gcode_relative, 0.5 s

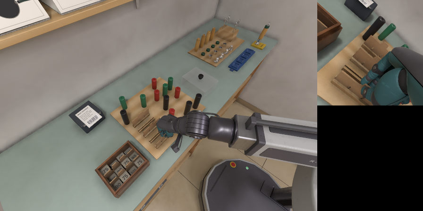R 607 255 931, 0 -1 -100, 100 2 0, 0, tips 15 40 122, 25 52 120, 7 52 123, -8 26 70, -17 31 62. Base. Camera 438 480 1538, 39 -43 -81, -74 -67 0

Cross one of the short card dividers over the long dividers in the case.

G91 G1 X1.8 Y10.2 Z65.8 A0.0 B0.2 C13.6 S0.0
